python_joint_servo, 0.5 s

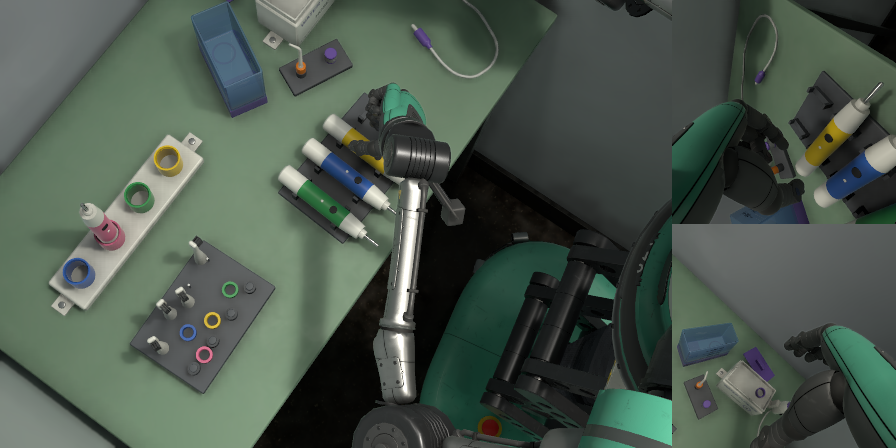R joints 66 27 -21 96 34 -109 22, 575 -224 354, 0 0 -100, 100 0 0, 96, tips 15 -12 123, 21 106 124, 4 106 125, -13 107 122, -28 104 102. L joints 58 18 -71 100 43 -65 -44, 478 -90 94, 61 11 -79, 19 94 27, 22, tips 15 -21 124, 15 -72 125, 7 -43 74, -10 -40 66, -21 -39 60. Torso joints 284. Base. Camera 344 348 1309, 9 -24 -97, -91 -42 2
right.servo_j([1.156, 0.471, -0.361, 1.674, 0.598, -1.902, 0.390])
right.gripper.move(0.096)
right.move_thumb(0.015, -0.012, 0.123)
right.move_index(0.021, 0.106, 0.124)
right.move_middle(0.004, 0.106, 0.125)
right.move_ring(-0.013, 0.107, 0.122)
right.move_little(-0.028, 0.104, 0.102)
left.servo_j([1.010, 0.316, -1.232, 1.740, 0.753, -1.142, -0.764])
left.gripper.move(0.022)
left.move_thumb(0.015, -0.021, 0.124)
left.move_index(0.015, -0.072, 0.125)
left.move_middle(0.007, -0.043, 0.074)
left.move_ring(-0.010, -0.040, 0.066)
left.move_little(-0.021, -0.039, 0.060)
torso.move(0.284)
base.move(0.000, 0.000, 0.000)

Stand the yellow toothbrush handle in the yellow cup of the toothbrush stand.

right.servo_j([1.155, 0.471, -0.360, 1.674, 0.599, -1.901, 0.389])
left.servo_j([0.987, 0.290, -1.285, 1.710, 0.715, -1.113, -0.795])
left.gripper.move(0.021)
